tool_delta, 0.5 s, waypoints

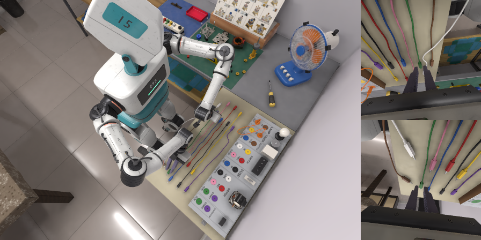R -121 1059 174, -35 82 -45, 79 0 -61, 18. L 148 1058 516, 36 82 45, -78 0 62, 18. Base. Camera 1096, -5 91 40, 100 6 0

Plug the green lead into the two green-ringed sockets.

R508501517 L509500518500500500500
